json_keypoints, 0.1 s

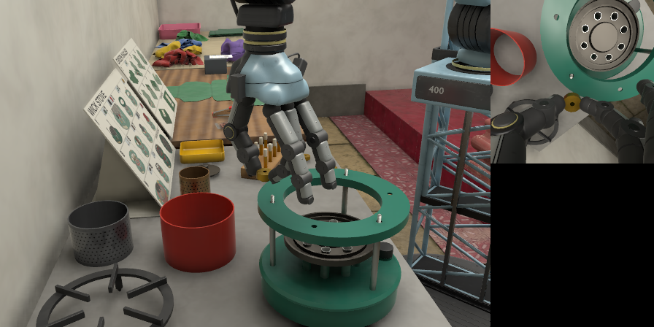R 796 -61 249, 1 -1 -100, -3 100 -1, 18, tips 0 -22 175, 30 95 176, 0 20 177, -30 95 176. Base. Camera 1301 381 540, -66 -64 -39, -68 73 -3
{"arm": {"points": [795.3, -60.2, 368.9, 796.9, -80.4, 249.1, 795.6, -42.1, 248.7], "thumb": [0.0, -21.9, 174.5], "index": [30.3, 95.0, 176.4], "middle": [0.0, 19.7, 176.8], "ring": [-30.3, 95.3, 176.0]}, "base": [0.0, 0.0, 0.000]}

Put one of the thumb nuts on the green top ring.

{"arm": {"points": [778.1, -64.7, 361.7, 779.5, -77.2, 241.8, 775.9, -54.4, 241.6], "thumb": [0.0, -0.3, 165.5], "index": [30.3, 94.6, 176.6], "middle": [0.0, -13.8, 160.3], "ring": [-30.3, 94.6, 176.2]}}
